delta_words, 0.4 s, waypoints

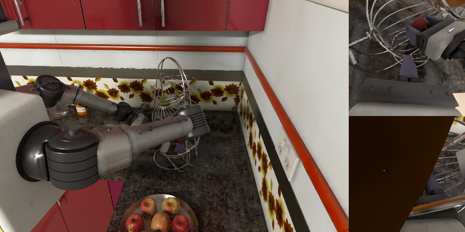R 3 702 895, 79 41 45, 50 -1 -87, 69. L -115 681 950, 79 59 -16, -20 0 -98, 0. Base. Camera 796, -1 53 85, 100 1 0

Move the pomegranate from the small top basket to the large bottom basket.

R right 0 tipaway 0 open 14 L right 0 open 1 B500500500
